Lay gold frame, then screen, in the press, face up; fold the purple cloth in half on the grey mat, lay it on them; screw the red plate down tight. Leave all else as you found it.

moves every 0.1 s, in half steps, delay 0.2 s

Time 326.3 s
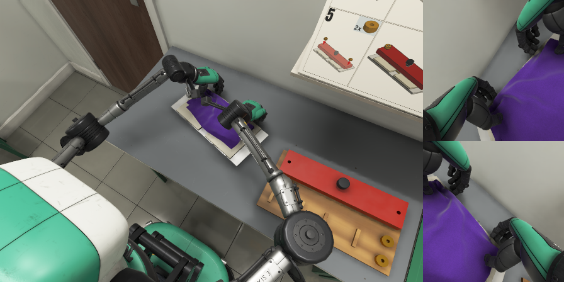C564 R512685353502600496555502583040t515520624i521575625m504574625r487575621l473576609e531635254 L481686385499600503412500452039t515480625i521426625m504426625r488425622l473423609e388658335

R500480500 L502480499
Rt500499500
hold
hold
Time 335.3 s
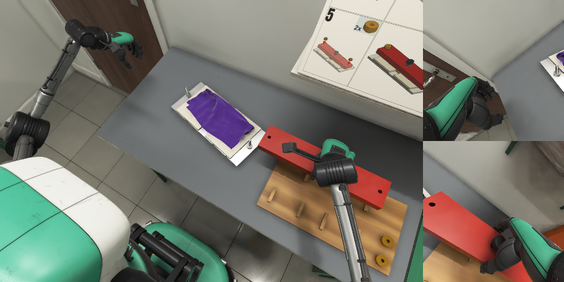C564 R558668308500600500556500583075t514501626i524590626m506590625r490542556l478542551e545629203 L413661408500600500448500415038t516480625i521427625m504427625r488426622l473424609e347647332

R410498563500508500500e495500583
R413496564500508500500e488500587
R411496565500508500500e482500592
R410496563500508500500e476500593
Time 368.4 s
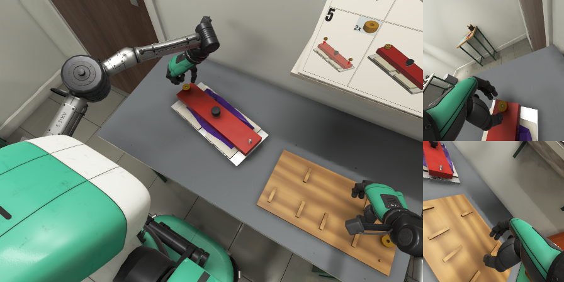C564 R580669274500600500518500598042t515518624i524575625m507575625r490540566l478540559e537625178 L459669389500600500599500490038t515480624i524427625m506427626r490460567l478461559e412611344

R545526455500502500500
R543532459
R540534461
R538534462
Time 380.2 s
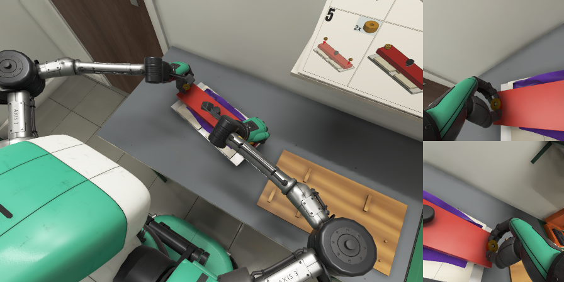C564 R513678333500600501582500557021t513528624i524563625m506566625r490543556l478542551e544628252 L458678390499600501465500406020t515472624i525435626m505438625r490457556l478458551e367607347

R501500502497572499500t507520494e461456555 L501496502499578498500
R501500502498570501500e461458548 L499496503499576498500e493552507
R503500501498574501500e458458545 L500496504500580500500e506572513
R504500502498580501500e453460546 L499496506498586501500
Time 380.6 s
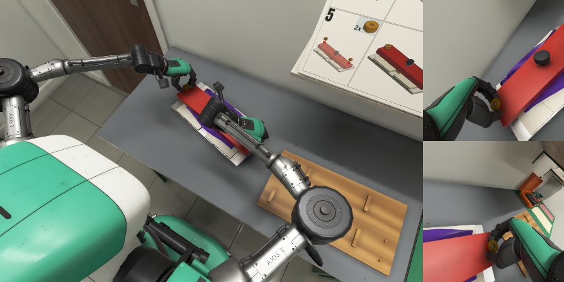C564 R513678333500600500600500497021t513528624i524563625m506566625r490543556l478542551e537622264 L458678390500600501412500452020t515472624i525435625m505438625r490457556l478458551e360612347

R504500502497586499500e451464542 L500498504497592499500
R506500501500590500500e452464537 L499498503497600499500
R504500502500572500500e462472526 L501498502497580499500
R504500502500538500500 L501498502497540499500t498485496i498512497
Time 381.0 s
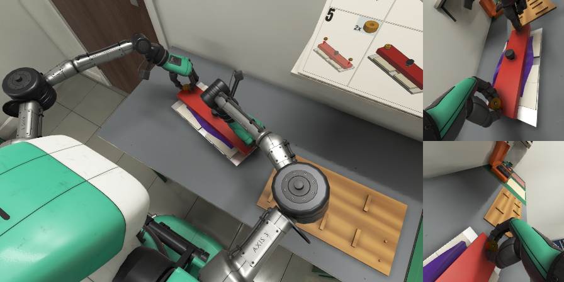C564 R513678333500600500582500443021t514528624i524562625m506566625r490543556l478542551e527614273 L458678390500600501401499513020t516471624i525434626m505438625r490457556l478458551e365623350

L498498501497512499500
hold
hold
R500500500500500500500 L500500500500500500500
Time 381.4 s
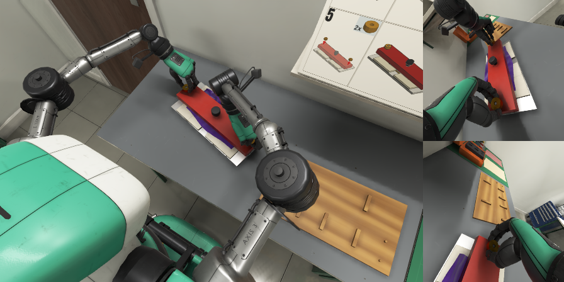C564 R514678333501600501559500420020t515529624i523562625m506566625r490543556l478542551e523611276 L459678390501600501412501548020t516471624i525434626m505438625r490457556l478458551e374626351

hold
hold
hold
R501500502499498503500t503511497i499496499m500494498 L499498503498494501500t500490497i499507498m500506497
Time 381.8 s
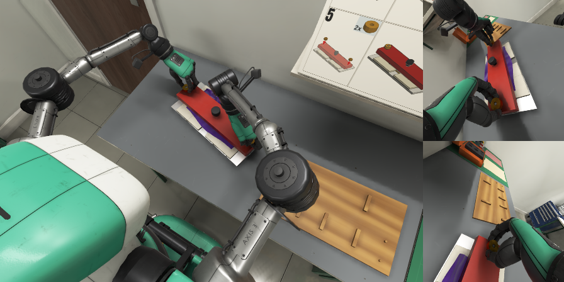C564 R514678333501600501559500419020t515529624i523562625m506566625r490543556l478542551e523611276 L459678390502600501413501549020t515471624i525435626m505438625r490457556l478458551e374626351

R501500502498494504500t500502500i500499500m500499500e496490500 L499498503497492502500t500498500i500501500m500501500
R501500502499490503500t500499500i500501500m500501500 L499498503497490502500t500501500i500499500m500499500
R501500502498482501500t500499500i500502500m500502500e494482499 L499498503498482501500t500502500i500499500m500499500
R497500499498450501500t501498500i500503500m500502500 L498498501498448501500t500502500i499498500m500498500
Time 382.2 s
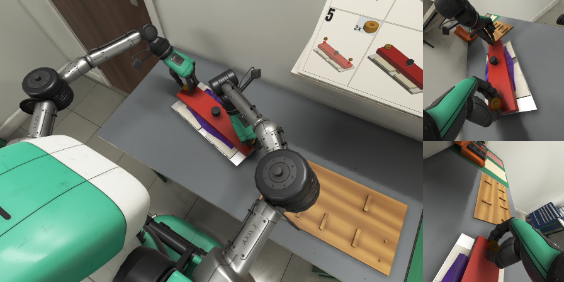C564 R514678333500600500561500421022t514528624i523562625m506567625r490543556l478542551e522610276 L459678390501600501411501546022t515472625i525434626m505437626r490457556l478458551e374626351

R494498499499418503500t501498500i500503500m500503500 L498498497498416501500t500503500i499498500m500498500
R492498495501408502500t500497500i500503500m500503500e526466463 L497498492500408500500t500504500i499496500m500494500r500502502l500501502e435468482
R494498494500412500500i500503500m500501500 L500496493501412497500i499497499r500501504l501503503e452462483
R497498495500416500500e534486456 L501498494499416498500i499499499m501496500r501503504l501502505
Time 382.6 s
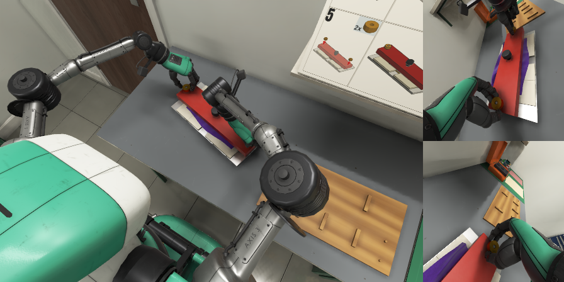C564 R514678333499600500589500454027t515525624i523565625m506570625r490543556l478542551e524605273 L458678390500600500400500505027t515475625i525430626m505434626r490457556l478458551e365624350

R499500498500420500500i500503500r500500503l500499501 L502500496499418498500r500501506l501501503
R501500497501420502500r500499504l501498505 L504500495500418500500i500501500r500500504e504484500
R500500496501414502500i500502500r500498507l501498504e543494433 L502500496500412500500r500500504l500500502
R500498496501406502500l501499506 L502500499498404501500e538496512
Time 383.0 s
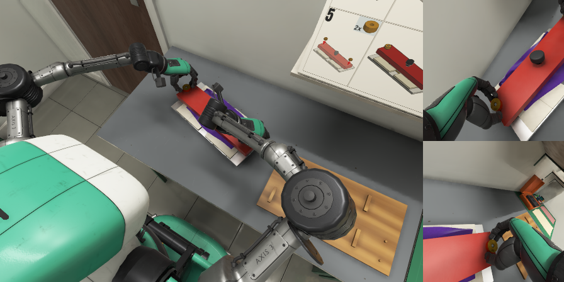C564 R513678333500600500599500514031t515524624i523569625m506570625r490543558l478541551e531601264 L458678389500600500416501446033t515477624i524429625m506429626r490460562l479461556e359616347

R501496497501402502500r500500503e545502413 L504496502501400502500r500500502
R502502496500400500500r500500502l500500504 L503502501499396503500l501500502
R503498501501398502500l500500502e535516417 L504496502501396502500r500500501
R502500499501400502500r500499501 L500502500499398503500
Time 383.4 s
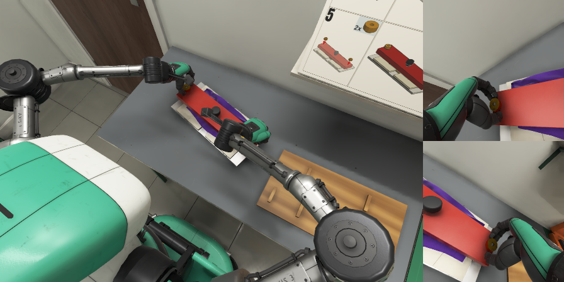C564 R513678332500600499567501575032t515524624i523570625m506570625r490541564l479539558e541601248 L459678389500600500470500405033t515477624i524429625m506429626r490460565l478461558e366615349

R503496501501408502500r500499501 L498502501499406503500e589498503
R503500501501420502500 L497502499498416504500e583494498
R502498503502426503500r500500501 L499500498498422504500
R502498503501426502500 L499500498498422501500
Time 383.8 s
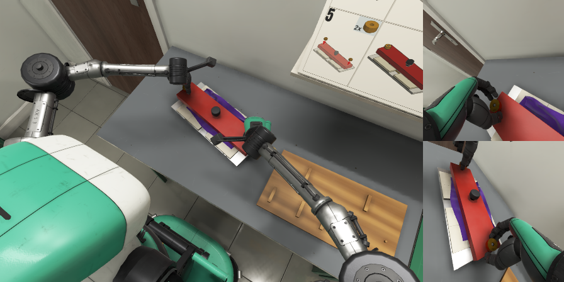C564 R513678332501600499509501600032t515524624i523570625m506570625r490540565l478539560e546605234 L459678390501600501533501405033t515477624i524429625m506429626r490460566l479461559e383614351

R502498503501424502500e517580501 L499502498498422501500e567516491
R501500502499422503500e514592515 L497502499498420501500e571510486
R504504500498414501500 L500502500499412503500e578506477
R499500503499414503500 L499500498499414503500
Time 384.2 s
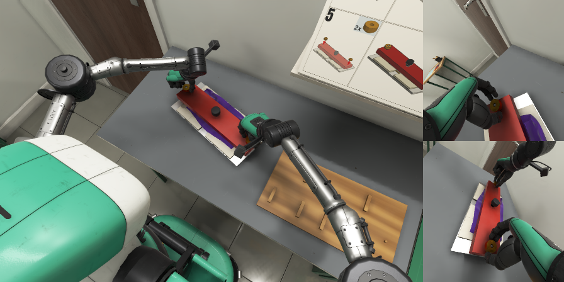C564 R513678332501600500449501586032t515524624i523570625m506570625r490540566l478539560e549614233 L458678390500600500583500445033t515477624i524429625m506429626r490460566l479461559e398615350

R497500502499444503500 L499500498498448501500
hold
L497498499500498500500
hold
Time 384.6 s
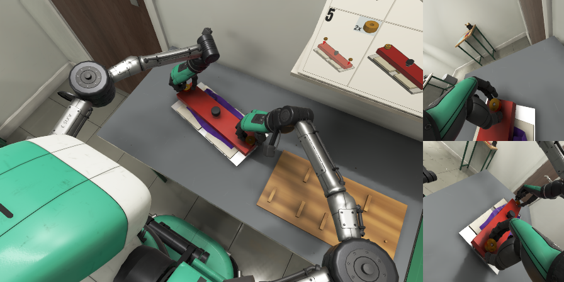C564 R513678333500600500415500552032t515524624i523570625m506570625r490540566l478539560e548624240 L459678390499600499599500490033t515477624i524429625m506429626r490460566l479461559e411618346

hold
hold
R500498500t500501500i500501500 Lt500499500m500501500
R499498498500502500500t500505500i500496500m500495500 L500498500500504500500t500495500i500505500m500506500
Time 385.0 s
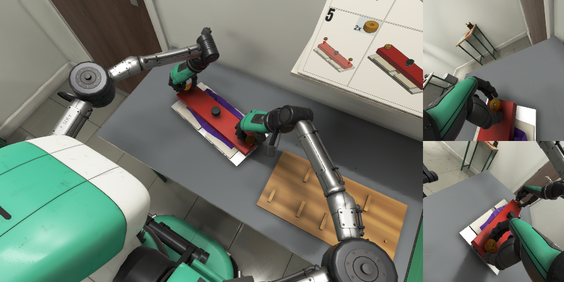C564 R513678332500600500415500552032t515524624i523570625m506570625r490540566l478539560e548624241 L458678389499600500599501490033t515477624i524429625m506429626r490460566l479461559e411618346

R499498498502506499500 L500498500500506500500
R502500499502508499500t500502500m500495500 L500498500500506500500t500495500i500505500m500506500
R500500500500508500500t500499500i500496500m500495500 L499498498500508500500t500500499i500505500
R500500500500514500500t500501500i500501500m499500500 L499500498500514500500i500505500m500501499e489486502
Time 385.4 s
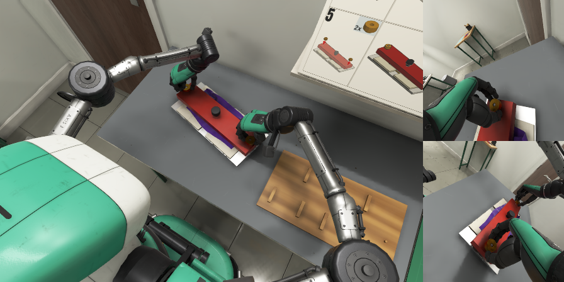C564 R513678332501600500416500554025t515526625i524567625m506566625r490540566l478539560e548624240 L458678390499600500599501487025t515474625i524434625m506434626r490460566l479461559e411618346

R499500498500524500500t501509498i500498500m500498499r500500499l501500499 L500500500500524500500i500503500
R501500497500550500500t502517496i499496499m500496498r500500497l501500497 L502498499500552500500t500491498i499502499m500504498r500500499
R501498497500576500500t503520494i499492498m500492497e505470459 L502498499501578497500t500484497i499505498m500508498r500500497l500500498
R499498498500586500500r500500497l501500497 L501496497501586497500t500484497i499506498
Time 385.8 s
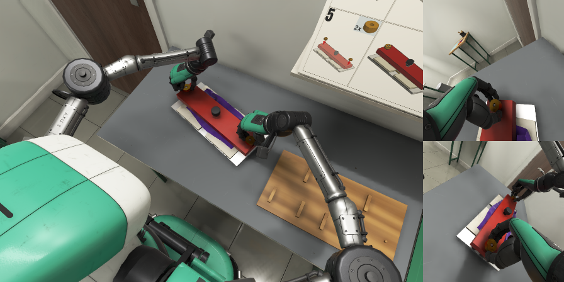C564 R514678332501600500425501566024t514527624i524566625m506565625r490540565l479539559e549623238 L458678390499600500596501472024t516475624i524437626m506435625r490460566l479461559e409616347

R496498498500586500500i499490497m499491497r500500497 L499496498500584500500t500484496i499507498m499509497r500500497l501500497
R496498498500584500500l500500498 L499498498500584500500t500483495i498508497m499510496r500500497e432480507
R496498498500586500500r500500497l500500498 L499498498500586500500t500482495i498509497m499511496r500500497l501499497
R497498499500588500500l500500498 L499496498501588497500r500500497e418488501
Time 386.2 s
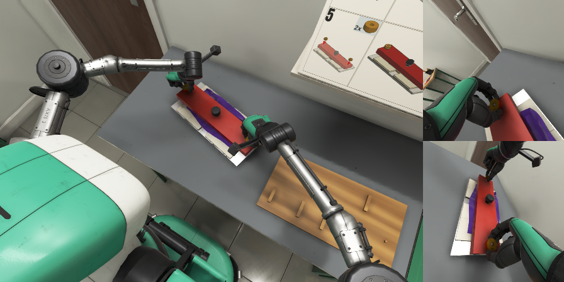C564 R514678332500600499478501597021t514529624i524566625m506564625r490540561l479539556e550617231 L459678390499600500562501421021t516472624i524437625m506435626r490460563l479461557e396611349

R497498499499594498500r500501497l500501498 L499496498501594497500t499482495m500510496r500500497l500500498
R497498499499600498500 L499496498501600497500l500500498
R497498499499604498500 L499496498500602500500r500499497e412510491
R498498501499602498500r500501498l500501498 L499496498502600499500
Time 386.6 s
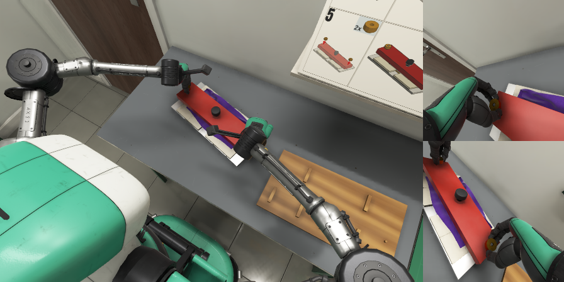C564 R514678332499600499543501590021t514529624i524566625m505564625r490541558l479540553e548614236 L459679389499600500499500400020t516472624i523437625m506435626r490460559l479460554e379608349

R498498501498596497500e462492587 L500496500501594497500t499483495l500499499
R498498501498590497500 L498496501499588498500
R498498501499586498500r499502499 L498496501499584498500m500511496r499499499l500499499
R500498500497582499500e459502563 L499496503501580497500
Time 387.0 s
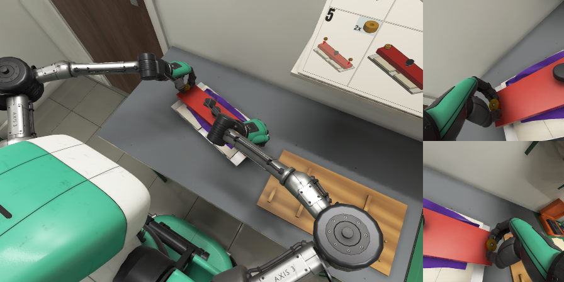C564 R513678332499600500588501547021t514528624i524565625m505563625r490541556l478541551e542613252 L459679389499600501439500420020t515472624i523437625m506435626r491459557l479460552e363612347

R500498500497580499500e450474559 L499496503501580497500
R500498500497586499500e441452556 L498496504499584498500e514556510
R501498502497592499500e439458550 L499496506499590498500
R503498501497598499500e438470548 L499496506499594498500
